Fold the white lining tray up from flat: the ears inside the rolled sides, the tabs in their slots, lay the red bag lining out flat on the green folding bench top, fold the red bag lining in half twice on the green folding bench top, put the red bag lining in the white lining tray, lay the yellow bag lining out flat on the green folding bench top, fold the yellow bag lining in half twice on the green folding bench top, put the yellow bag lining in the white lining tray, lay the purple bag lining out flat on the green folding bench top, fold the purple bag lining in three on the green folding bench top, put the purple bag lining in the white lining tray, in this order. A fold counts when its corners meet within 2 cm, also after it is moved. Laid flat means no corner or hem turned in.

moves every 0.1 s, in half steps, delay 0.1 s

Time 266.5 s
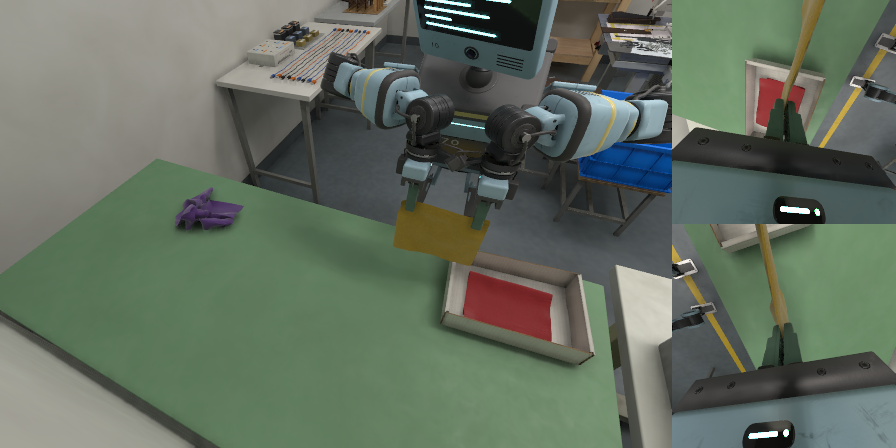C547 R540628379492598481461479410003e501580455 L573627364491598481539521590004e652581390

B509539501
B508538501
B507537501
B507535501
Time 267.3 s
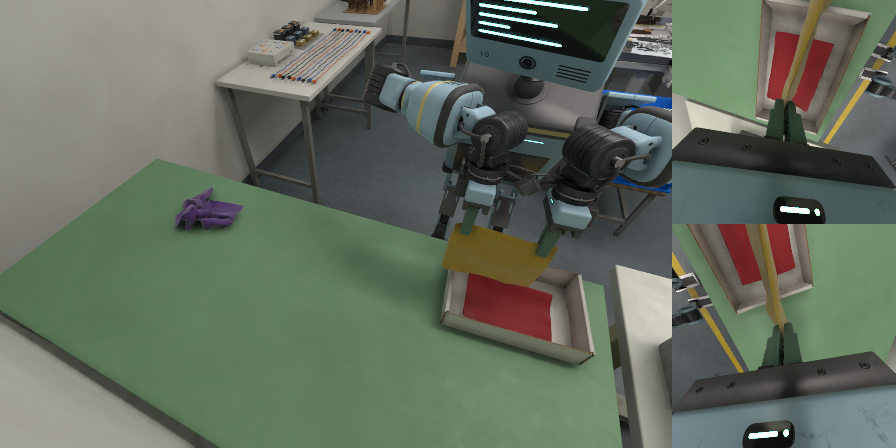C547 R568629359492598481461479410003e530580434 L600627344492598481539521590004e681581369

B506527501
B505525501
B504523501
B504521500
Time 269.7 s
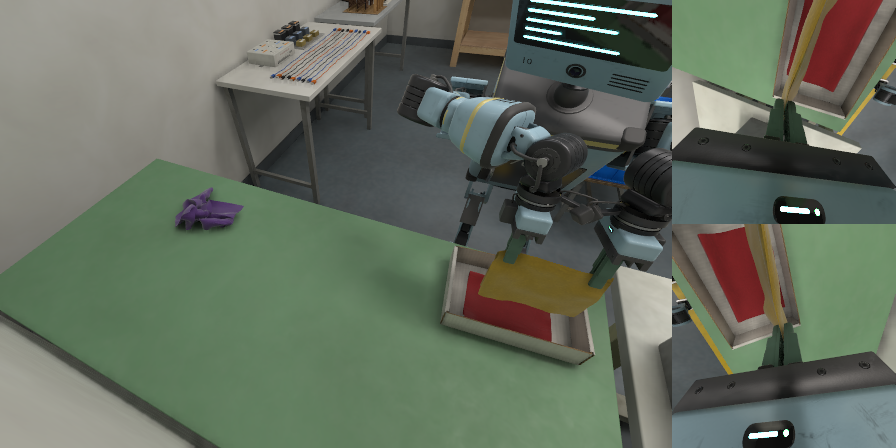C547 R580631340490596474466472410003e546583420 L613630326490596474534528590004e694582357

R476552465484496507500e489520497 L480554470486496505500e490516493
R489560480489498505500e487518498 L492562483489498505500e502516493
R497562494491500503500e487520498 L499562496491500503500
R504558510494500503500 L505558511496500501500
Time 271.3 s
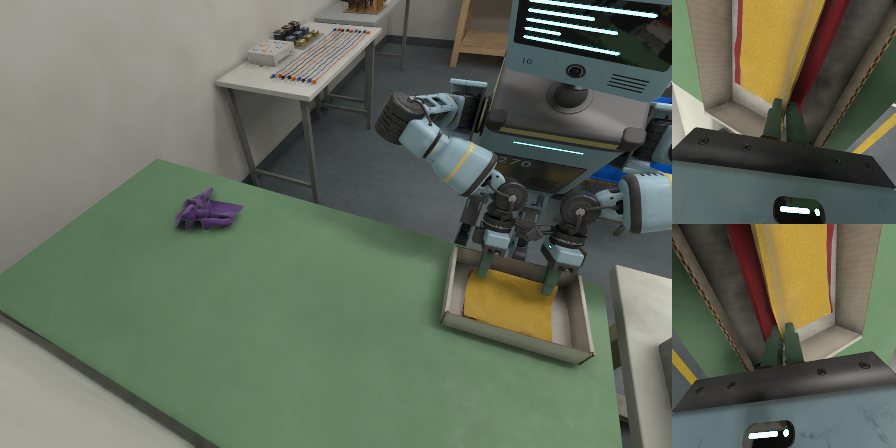C547 R587674364485589457470455416020e535595424 L620673351484589457530546584020e695592352

R504514510 L505514509501500499500e497500500
R503504506504500499500 L503504506504500499500e499498501
R503500509509500497500 L503500509509500497500
R504498510513500496500 L503498511513500496500
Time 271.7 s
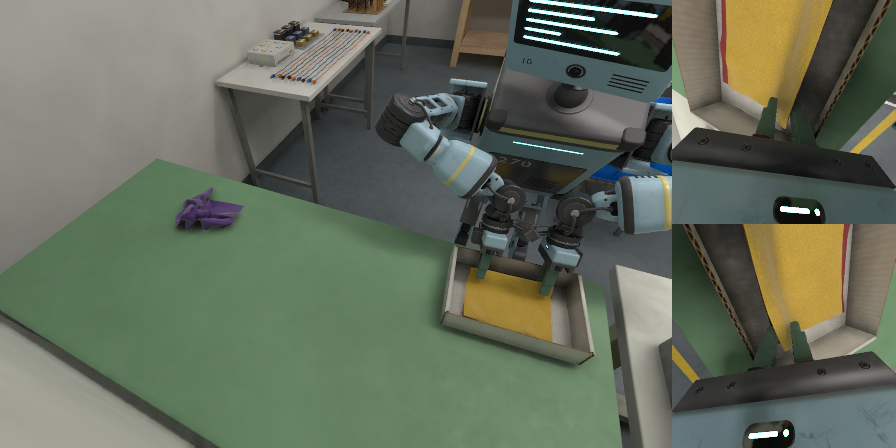C547 R588676366486591460470458415020e535595424 L621675353486591460530543585020e695592352

R505496511519500493500 L503496511519500493500
R503492509524500491500 L503492506524500491500
R500484500529500490500 L501484499529500490500
R499466496529500490500 L499466496527500491500
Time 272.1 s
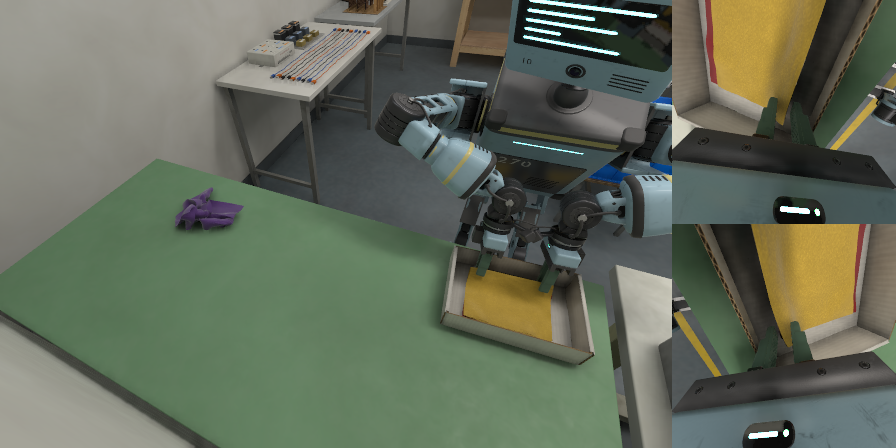C547 R588674367491597475468474409020e535595424 L621673354491597476532526591020e697593351

R499440496524500491500 L499440496524500491500
R503420506521500491500e507470507 L501422504523500492500e508476509
R508414520520500492500e508464512 L507414519521500494500e508468512
R512422530519500493500e507466513 L509422527519500493500
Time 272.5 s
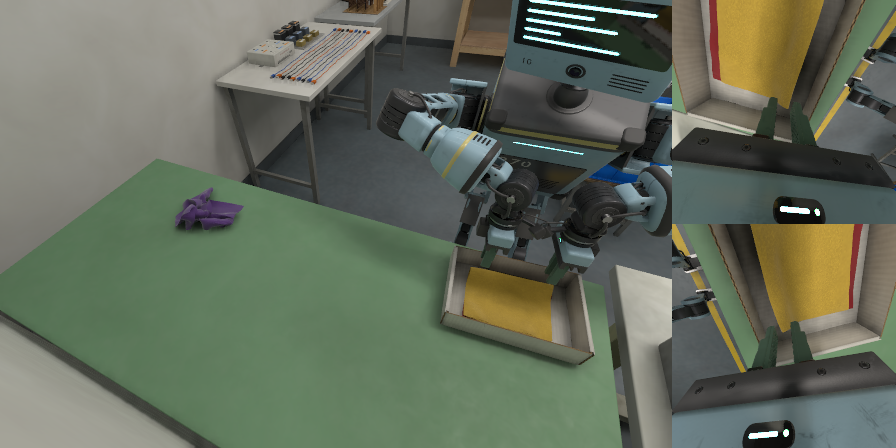C547 R588659368498600492467492406020e536590426 L622658355497600493533508594020e699589353

R510442531514500495500 L510442531514500495500
R508466523510500496500 L508466523510500496500
R504486510 L504486510
R501498501
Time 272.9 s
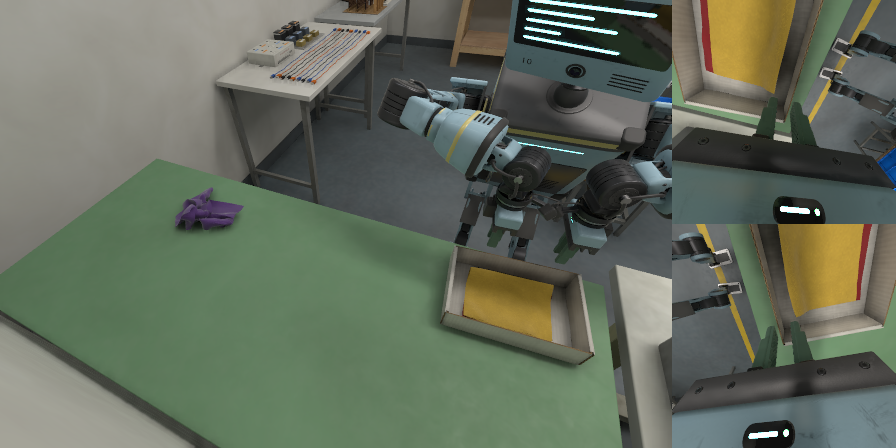C547 R590650373500600500466500406020e536587427 L623649360500600500534500594020e700586354

hold
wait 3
L500502503
hold
hold
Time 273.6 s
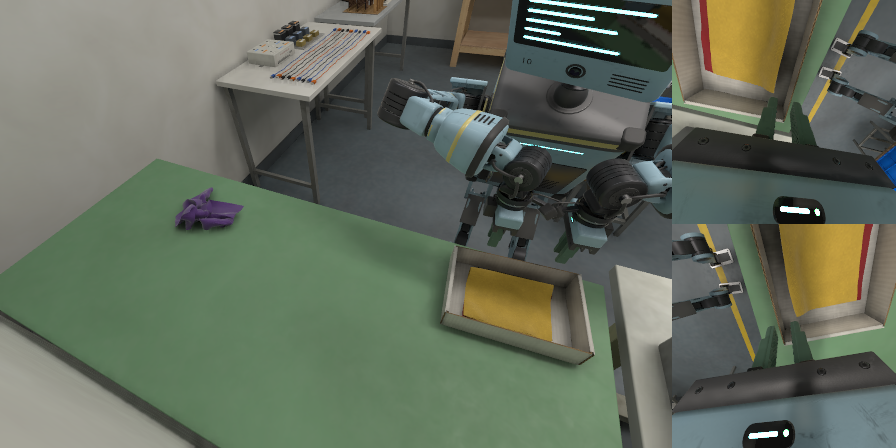C547 R590651373500600500466500406020e536587427 L623649360500600500534500594020e700586354

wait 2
B500498500
B500496500
B500494500
B499492500
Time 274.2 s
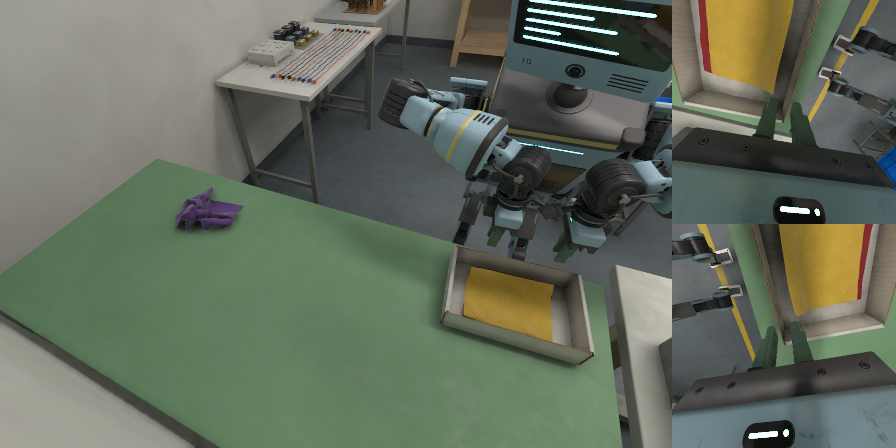C547 R590651373500600500466500406020e535587428 L623649360500600500534500594020e700586354

B499489500
B499487500
B499485500
B499484500
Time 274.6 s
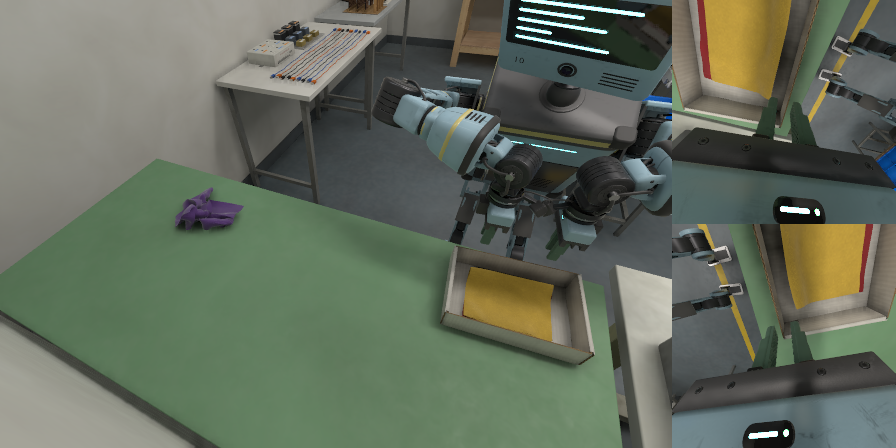C547 R585651376500600500466500406020e530587431 L618649363500600500534500594020e694586357

B499482500
B499480500
B499478500
R499500501 B499476500
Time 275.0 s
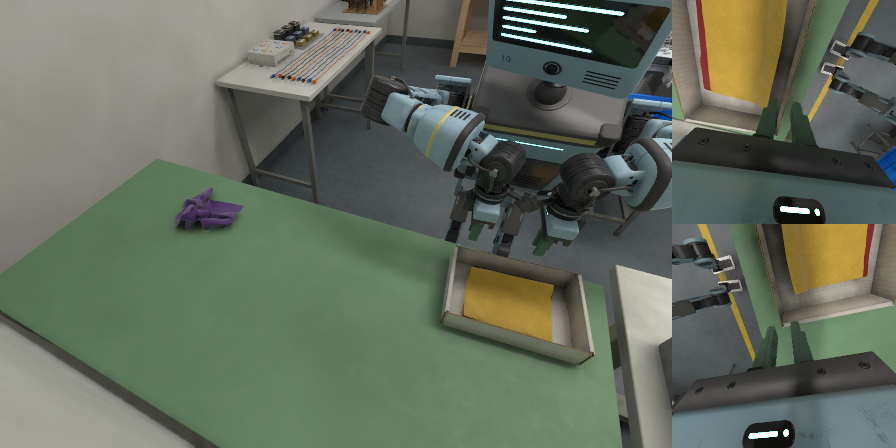C547 R578651379500600500466500406020e523587434 L611649367500600500534500594020e687586361

B499474500
B498473500
B498472500
B498470500
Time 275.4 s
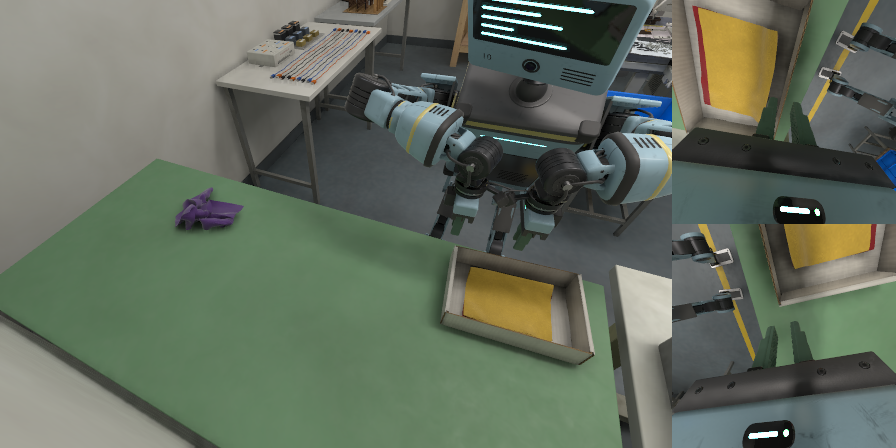C547 R568651384500600500466500406020e512587440 L601650372500600500534500594020e676586366

B498468500
B498468500
B498467500
B498465500
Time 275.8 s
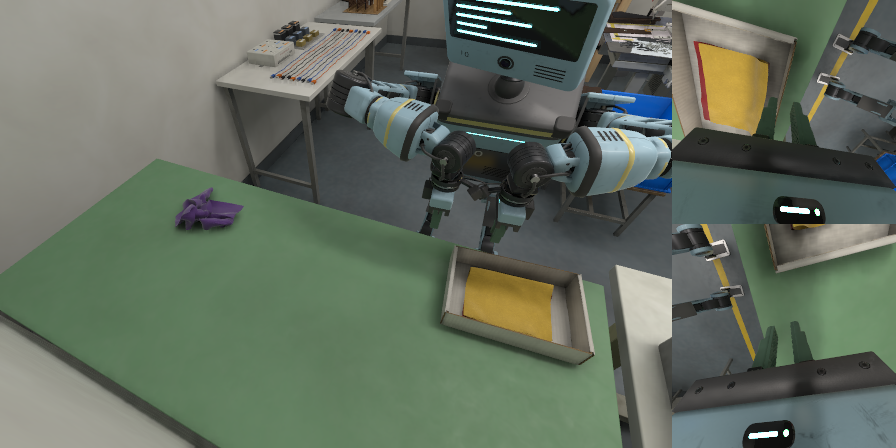C547 R555651391500600500466500406020e500587446 L589649378500600500534500594020e664586372

B498463500
B498462500
B498462500
B498461500
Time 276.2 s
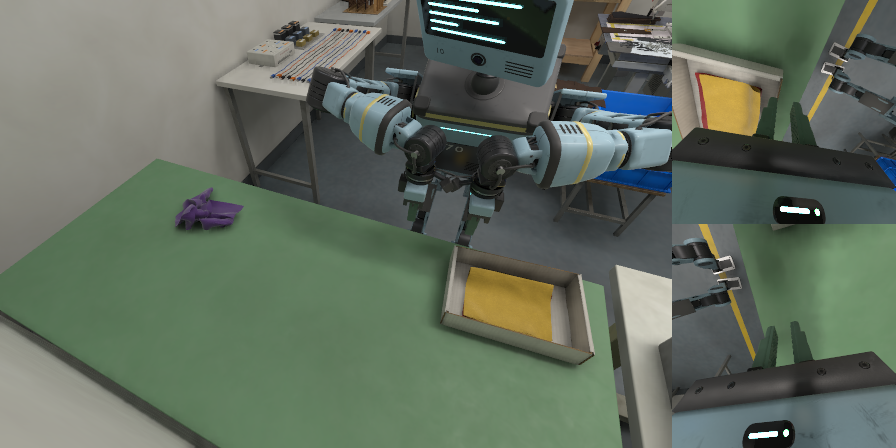C547 R541651398500600500466500406020e486587453 L574649385500600500534500594020e650586380

B497460500
B497460500
B498460499
B498460499
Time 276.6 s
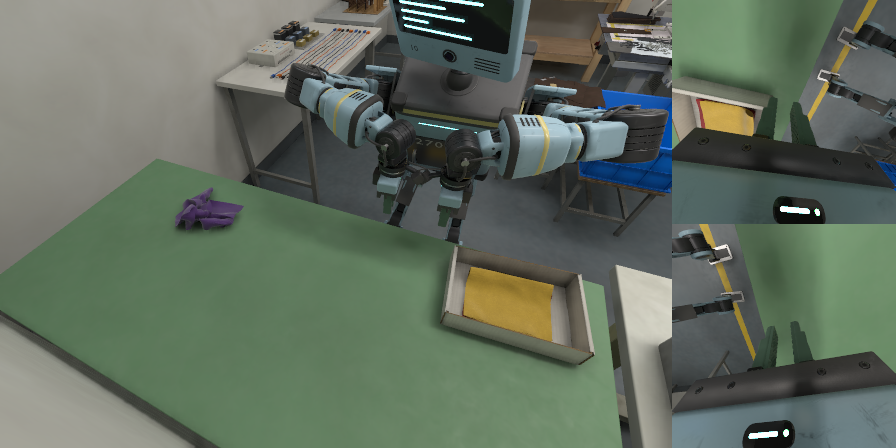C547 R526651406500600500466500406020e470587461 L559649393500600500534500594020e634586387

B498459500
B497459500
B497458500
B498458500
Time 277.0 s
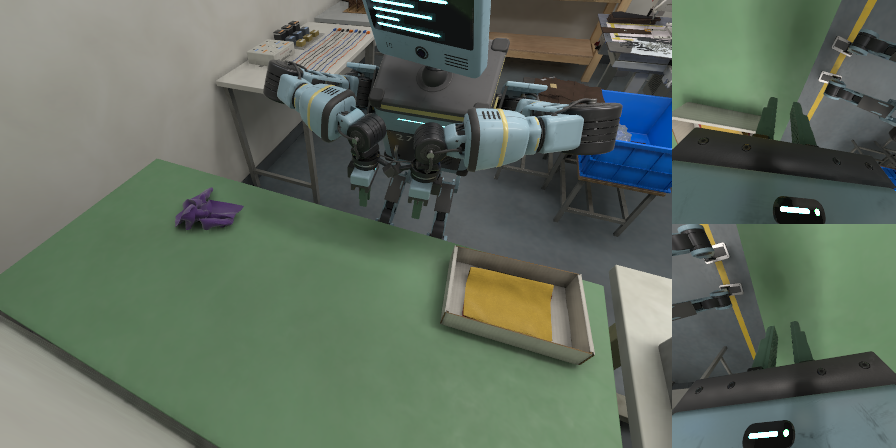C547 R512651413500600500466500406020e458587467 L545650400500600500534500594020e622586393

B498459500
B498460500
B498460500
B497460500
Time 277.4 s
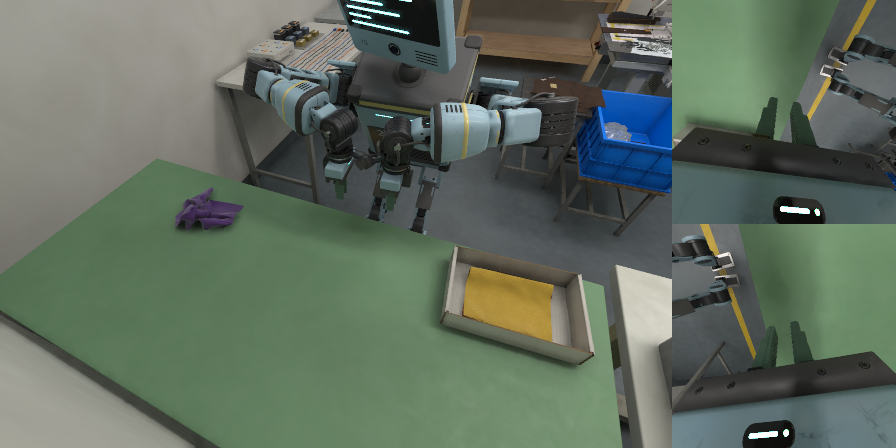C547 R494651422500600500466500406020e439587477 L528649409500600500534500594020e603586403

B497461500
B498462500
B498462500
B498464500
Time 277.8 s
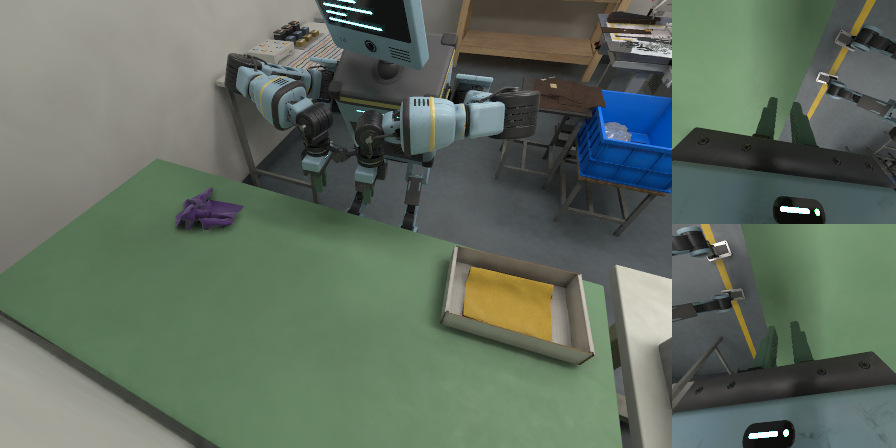C547 R480651430500600500466500406020e424587485 L513649417500600500534500594020e588586411

B498465500
B498466500
L501500499 B498466500
B498468500
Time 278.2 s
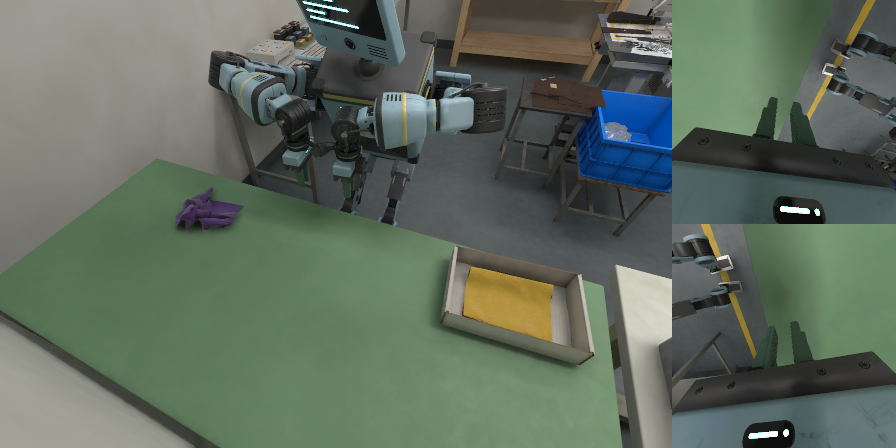C547 R466651436500600500466500406020e411587492 L499649424500600500534500594020e575586418

B498470500
B498471500
B499472500
B499474500
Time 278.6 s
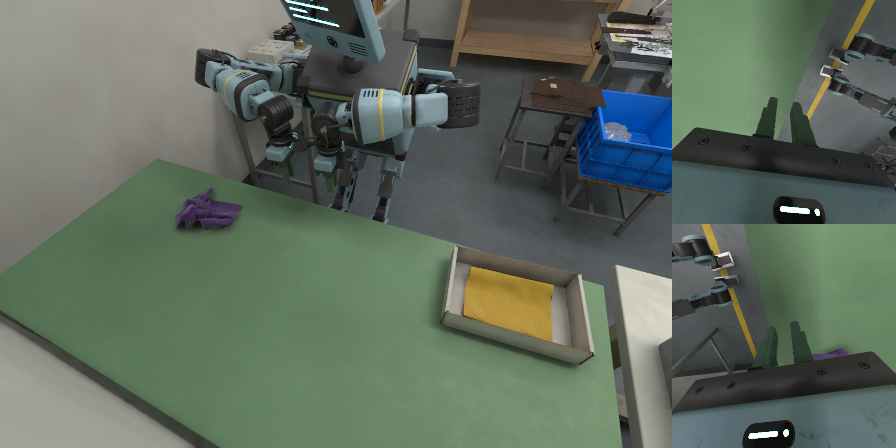C547 R455651442500600500466500406020e399587498 L488649430500600500534500594020e563586424

B499476500
B498478500
B498480500
B499481500
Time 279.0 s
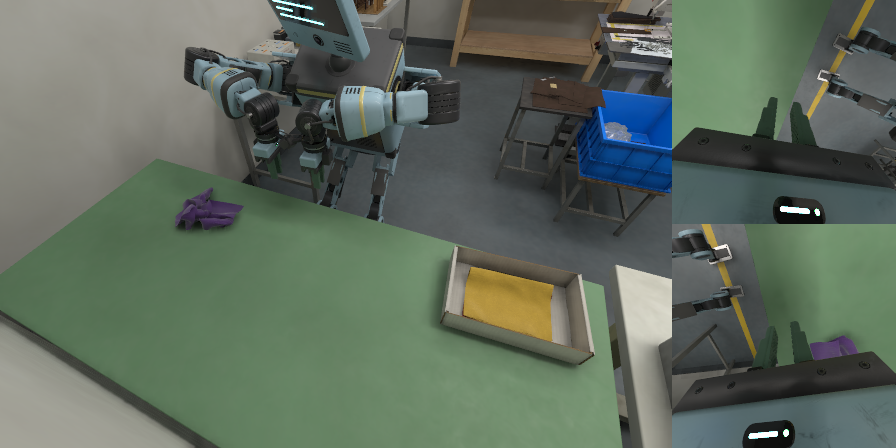C547 R445651447500600500466500406020e391587502 L479649434500600500534500594020e555586428

B499483500
B499485500
B499487500
B500489500
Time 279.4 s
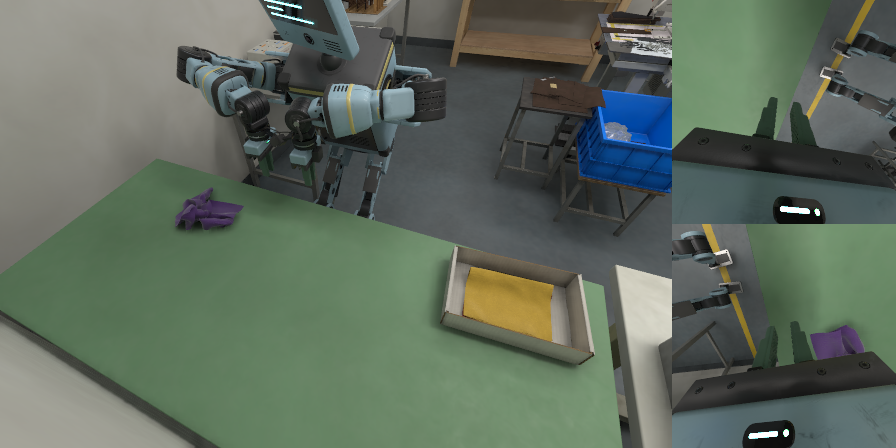C547 R439651450500600500466500406020e385587505 L472649437500600500534500594020e549586431

B500491500
B500493500
B499495500
hold
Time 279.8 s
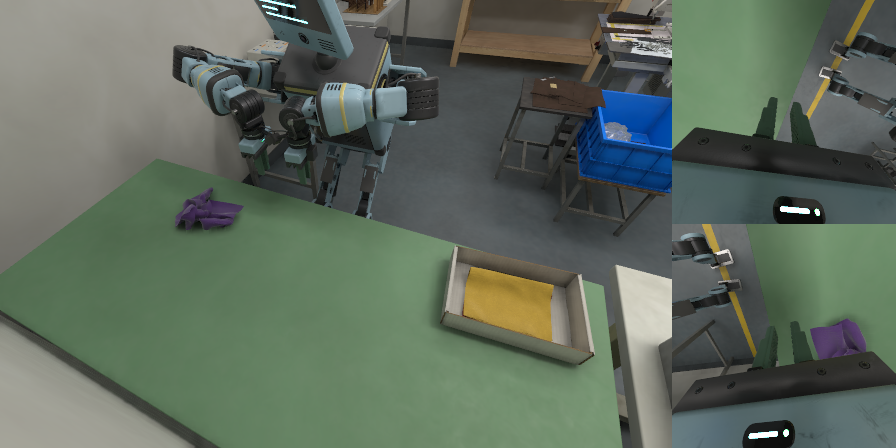C547 R436651452500600500466500406020e382587507 L469649439500600500534500594020e546586433

hold
hold
hold
hold
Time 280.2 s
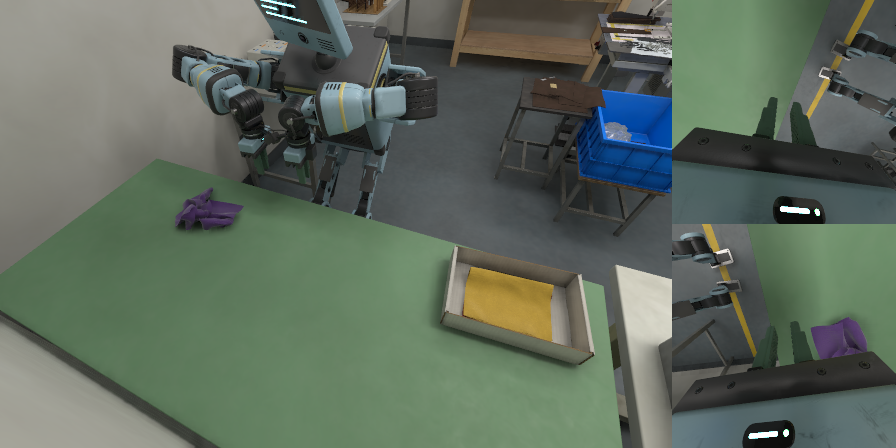C547 R436651452500600500466500406020e382587507 L469649439500600500534500594020e546586433

hold
R485504495500484500480 L514502498501514507540
R466508491500464500500 L530504497502532514540
R442518483500440500500 L553508494505554523540
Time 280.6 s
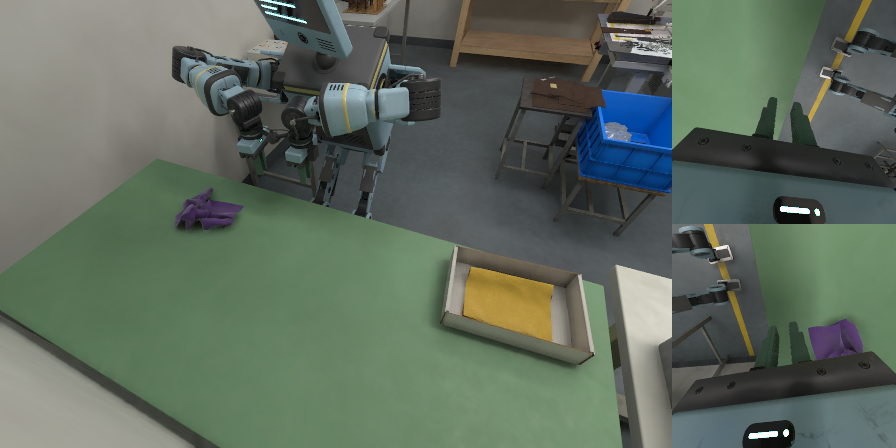C547 R432651451500600500478500402002e380589507 L472650439495600501544501590035e552588432

R423526477501420501500e457580507 L570512492503574533529e629556491
R414540473501412501500e456606506 L579518491502582540500e646572503
R412550473501412501500 L579520491497582541500e644604513
R420550476500418500500 L578524492490578542500e631616525
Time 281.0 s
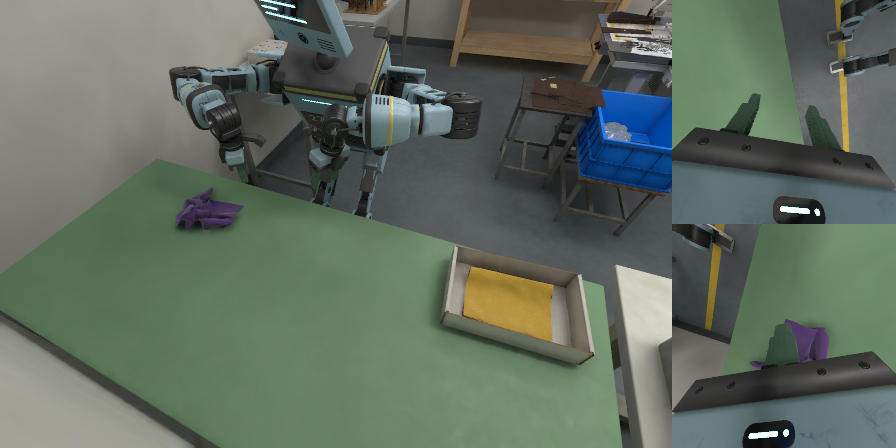C547 R415659446500600500539500408000e372606509 L488653437471595512583519552064e581605432

R437544483500432500500 L574526491487572542500e618608543
R448542486500442500500 L571526494485568542500e602588555
R462530489499460501500 L565528493480562540500e593564564
R476520492499476501500 L562530493478558540500e584550569
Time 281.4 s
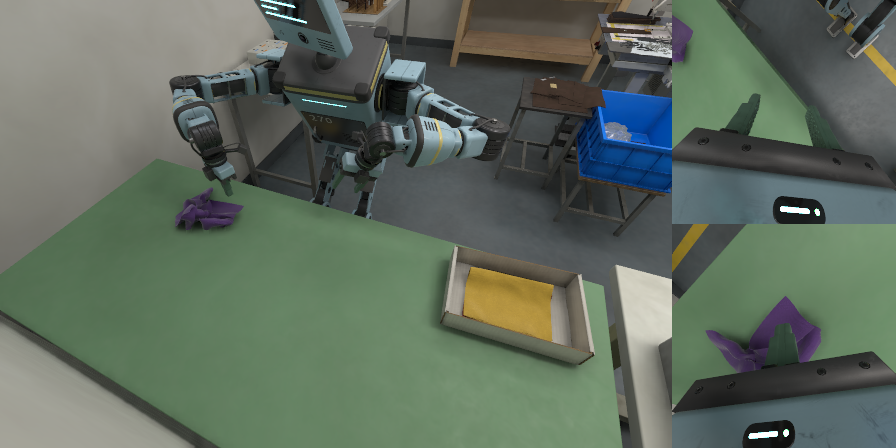C547 R403668442500600500573500432000e369611511 L503658435451585520587549504064e604624443

R489512497500486500500 L558530495481554538500e568538563
R494504497 L548524496484542532500e549520552
R497502500500498500500 L533518497487530524500
L517510498
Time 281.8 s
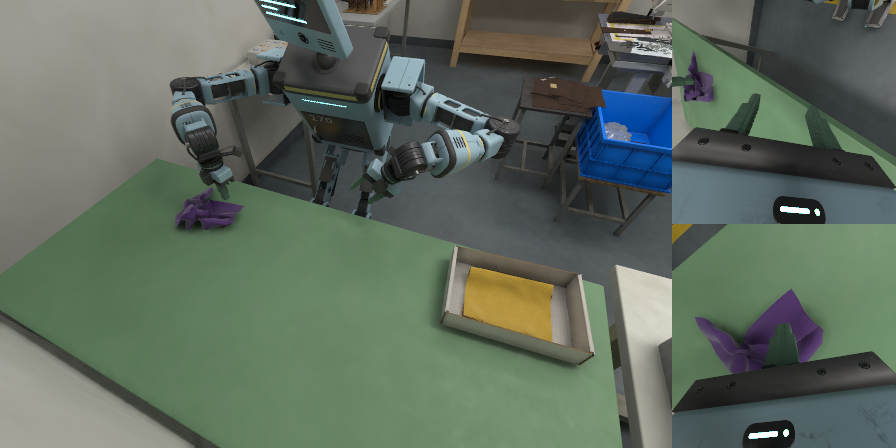C547 R402669442500600500577500437000e369612511 L513663434439575527569566471064e615629454

hold
hold
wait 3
R503498500
hold
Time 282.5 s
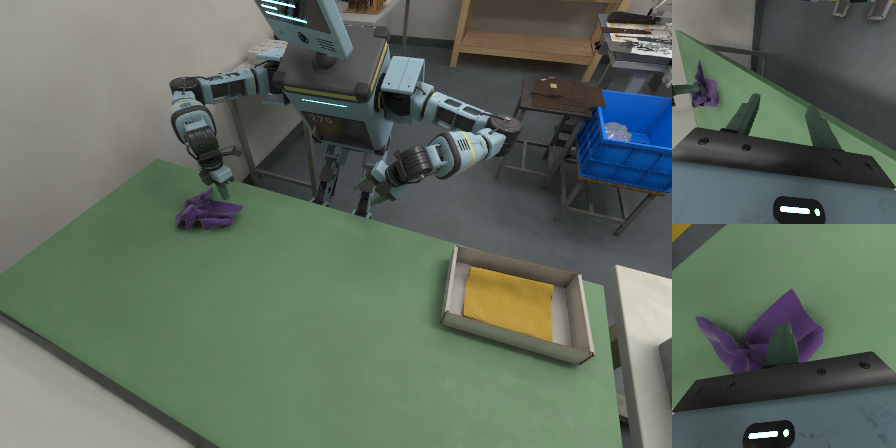C547 R402669442500600500577500437000e369612512 L514664434439574527568567470064e616629455

hold
hold
R497524497
R496546493
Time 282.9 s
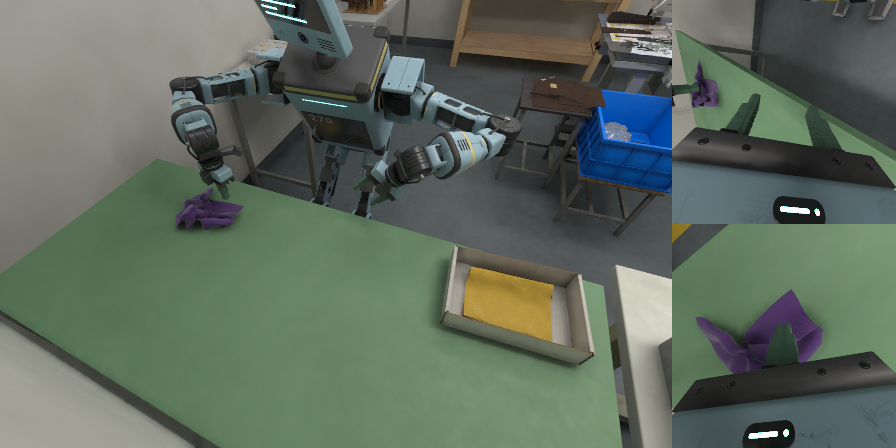C547 R402671442500600499577500437000e369613511 L514664434439574527568567470064e616629455

R495562494 L500500500
R495562494501500501500
R499546496
R504524496
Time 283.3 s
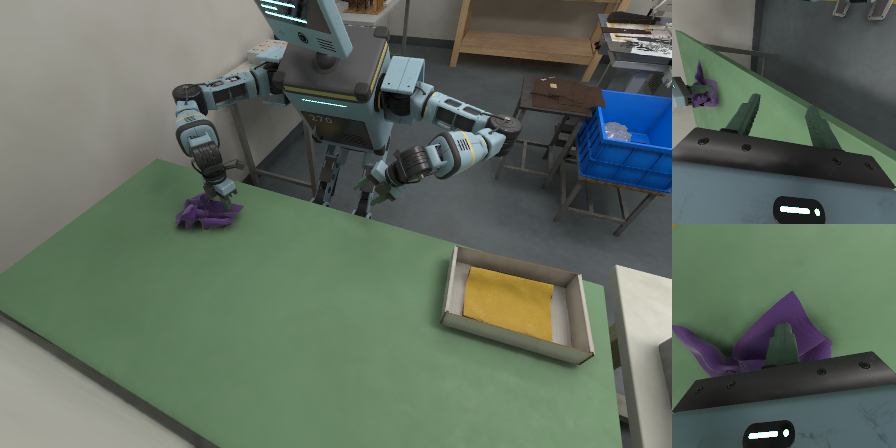C547 R401683440500600501577501437000e370619510 L514664434439574527568567470064e616629455

R526508489499498499500
R550506483500496500500
R571508477500496500500
R584508473500494500500e542500452
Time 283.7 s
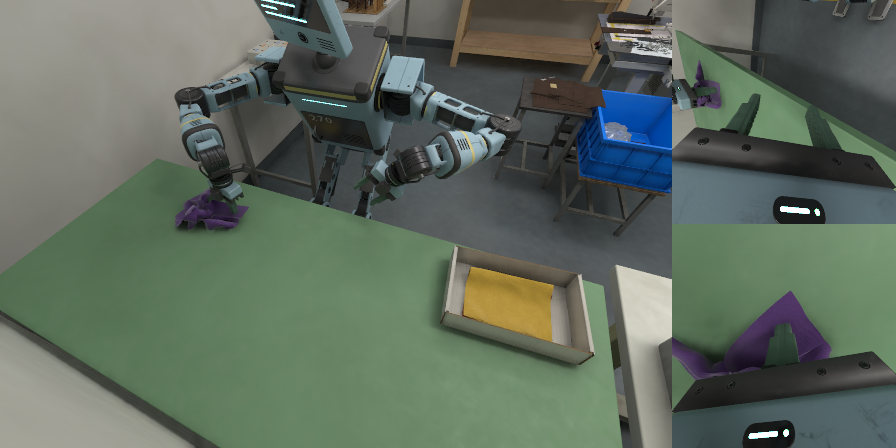C547 R410683437500600499579500438000e374620504 L514664434439574527568567470064e616629455

R590508473501494499500e551498446
R593508473503494500500
R594508477501494501500
R594508483500494500500
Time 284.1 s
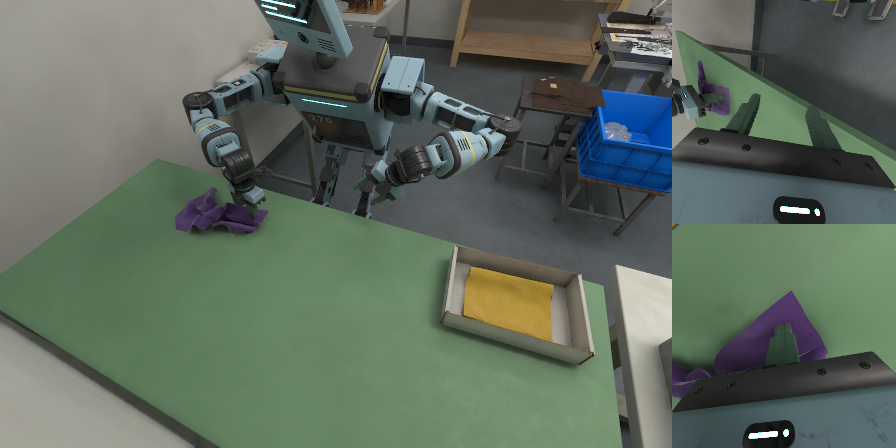C547 R429683431499600500581501442000e385619494 L514664434439574527568567470064e616629455

R594508489501492499500
R595508496501492499500e555500465
R596508503500492500500
R596508511500492500500
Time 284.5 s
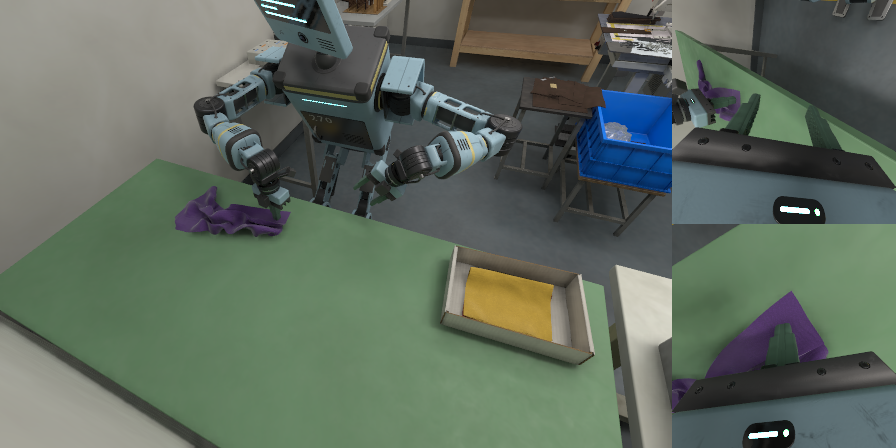C547 R448683430499600499584500446000e397619486 L514664434439574527568567470064e616629455

R594508521501492499500
R588508529501494499500
R571508529501494499500
R552508526
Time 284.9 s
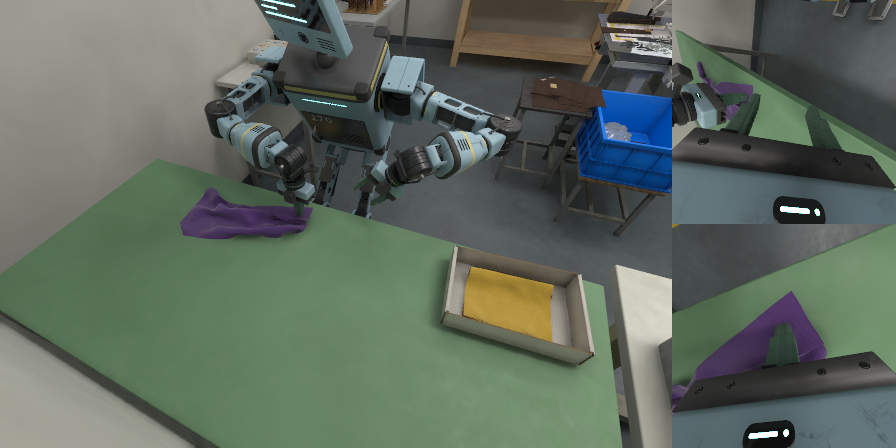C547 R466683435500600499587500450000e405620482 L514664434439574527568567470064e616629455

R528508515
R510508507501498501500
hold
hold
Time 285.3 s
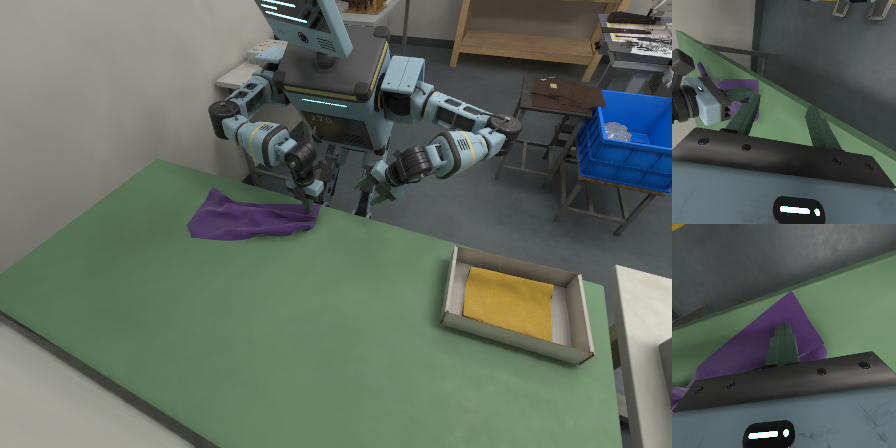C547 R469683437500600499587500451000e407620481 L514664434439574527568567470064e616629455

R511508512e506496497
R522508520
R528508526
R526506525 L496502501
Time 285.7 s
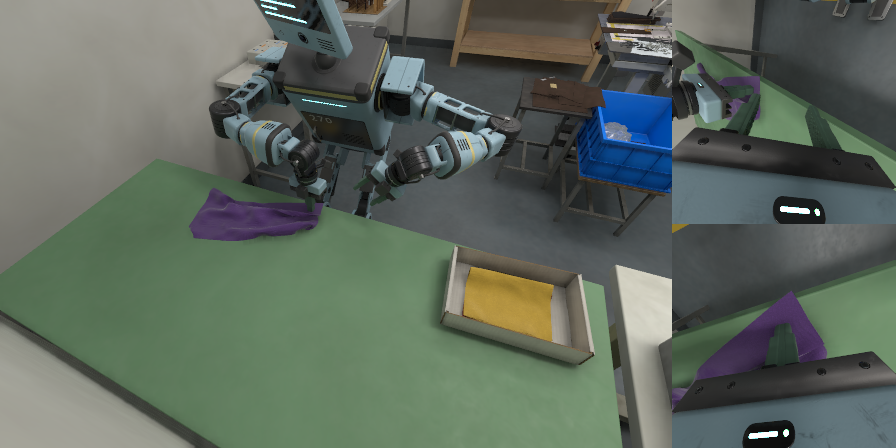C547 R473683440500600499587500451000e408619481 L514664434439574527568567470064e616629455

R515492519 L479508509
R498476513501502499500 L457516519500502500500
R470456515500508500500 L430526531
R441448525500516500500 L408534540
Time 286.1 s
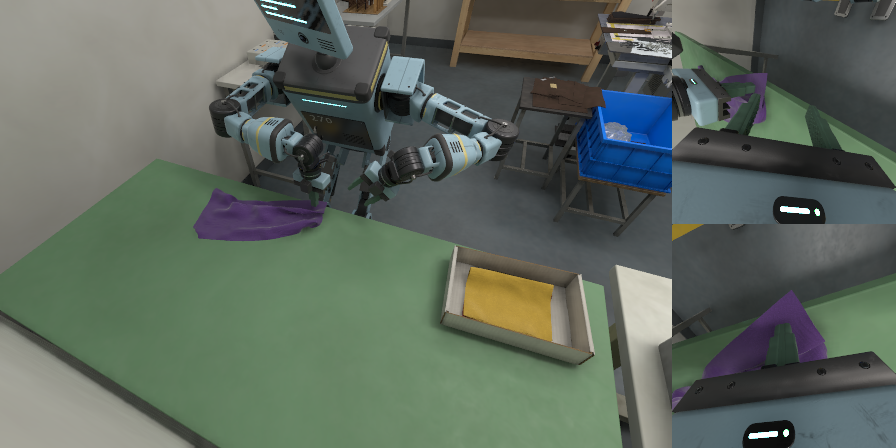C547 R472678443500600500586500449000e406617482 L505667438439574528568567469064e611633450

R417450537500520500500e421466542 L407534541e434534450
R404456544501524499500e412466553 L420528534
R398458547500526500500 L450518523
R398460547501526501500 L480508508
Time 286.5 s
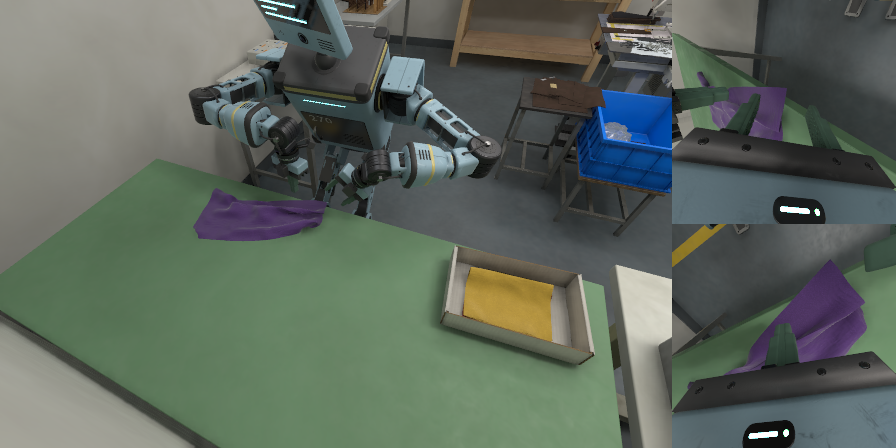C547 R456669450500600500578500437000e392612489 L489673445439574528568567469064e600638442

R398460547501526501500 L496502501
R398460547500526500500e424478583
R397460545500526500500
R398460547503526500500
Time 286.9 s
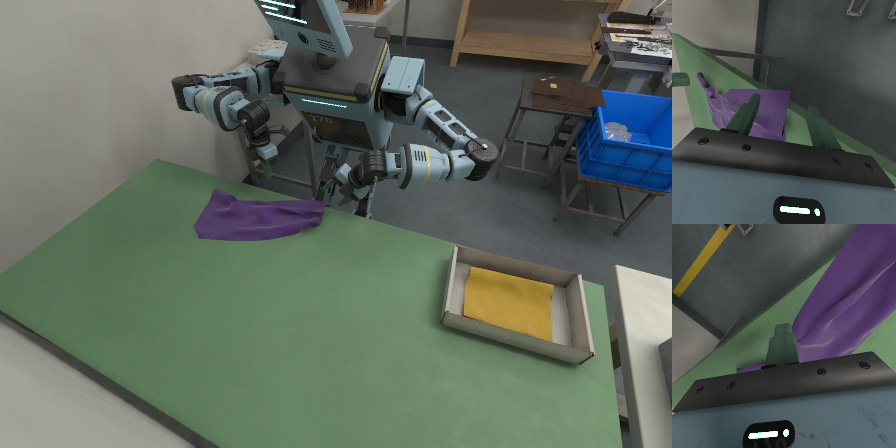C547 R431659461500600499562499421000e371607510 L488673445439574528568567469064e598639441

R398462547503524500500
R398460547501526501500e451488596
R398458547500526500500
R402460545500524500500
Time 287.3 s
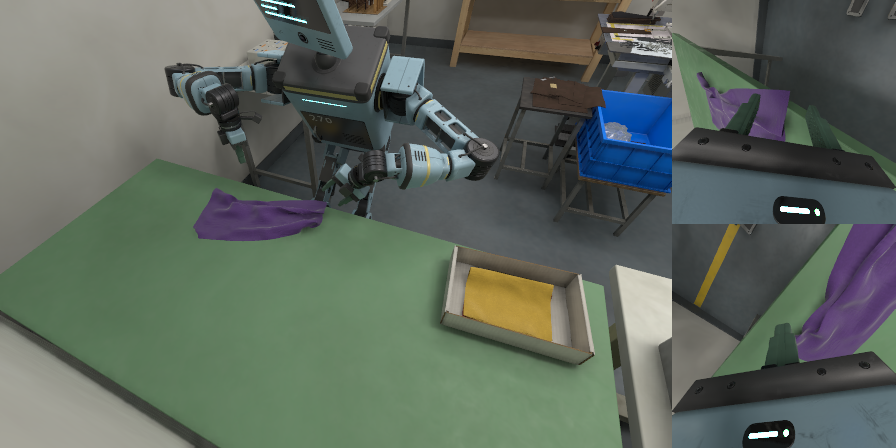C547 R409651471500600500546500411000e360605530 L488673445439574528568567469064e598639441

R420468537501520501500
R444478525501514501500
R471490510501508501500
R490496504
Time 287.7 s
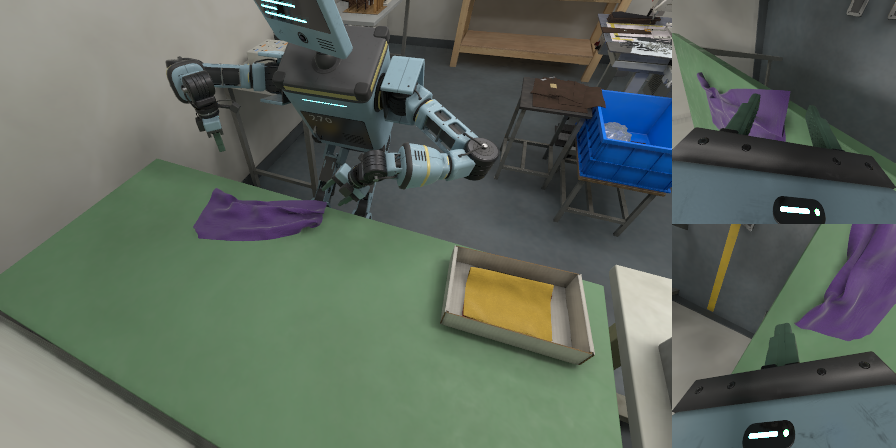C547 R397646477500600500536500407000e357606540 L488673446439574528568567469064e598639441

hold
R501500499
hold
hold
R499502499
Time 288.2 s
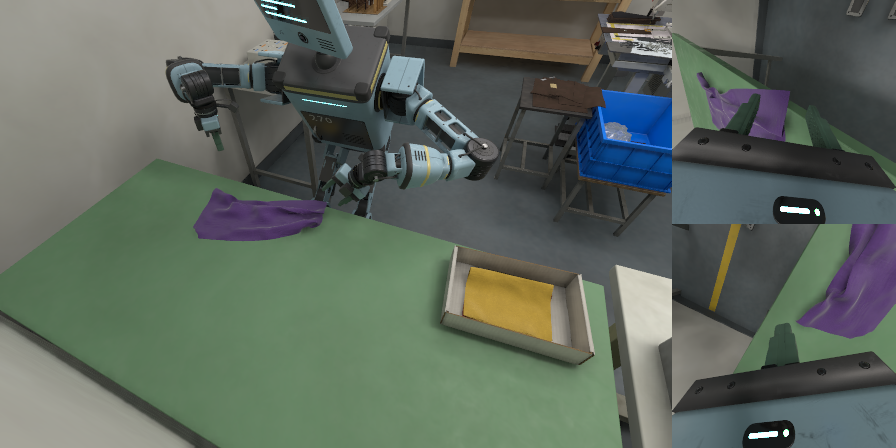C547 R396645477499600500535500406000e357606541 L488673445439574528568567469064e598639441

hold
hold
hold
L496512501500500503500
L489524503
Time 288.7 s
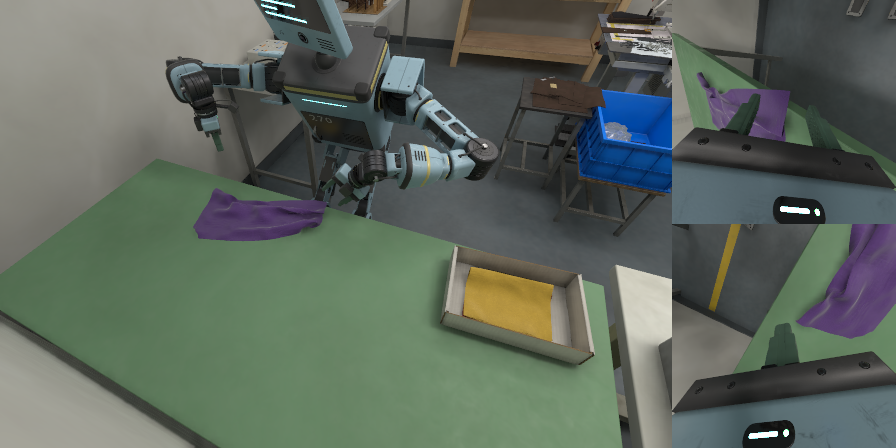C547 R396646477499600500535501407000e357606541 L488673445439574528568567469064e598639441

L480540508501500504500
L471548510503500506500
L464544512504500504500
L459526509503498503490
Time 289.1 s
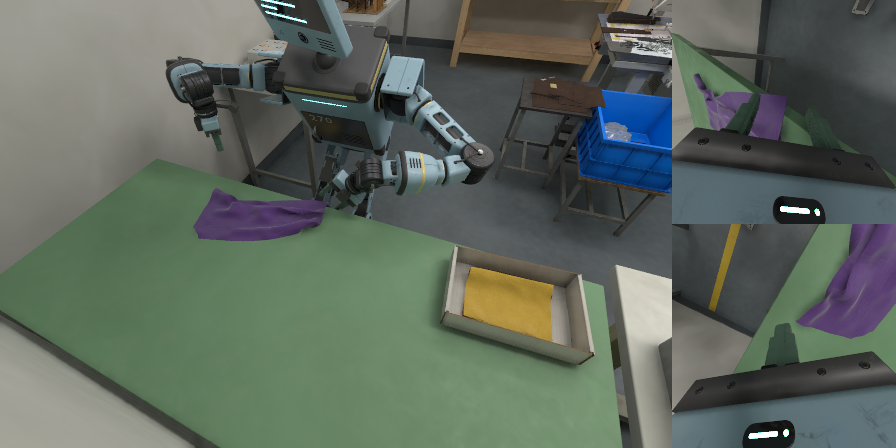C547 R396646477499600500535501407000e357606541 L483682447436572529565570470064e594646440

L464506509
L477492511499500501474
L491484508
L500482503500500500481
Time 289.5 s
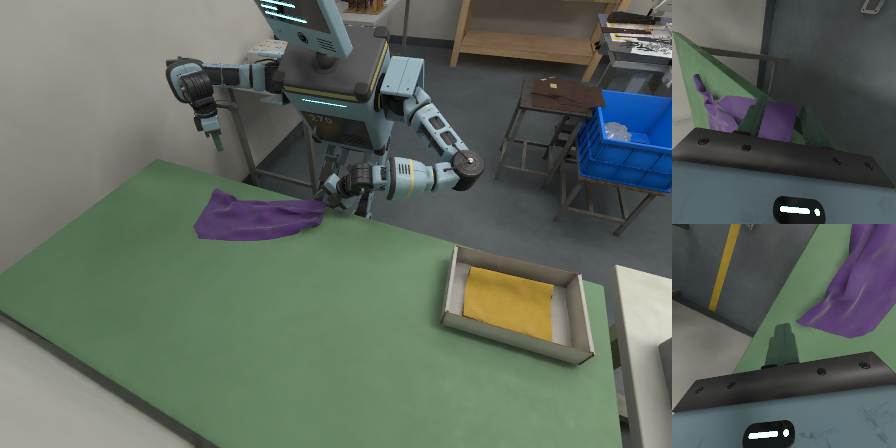C547 R396646477499600500535501407000e357606541 L476683449435570529564571471037e589647439

L506486497
L506492495500500500476
L507496493
L507498493
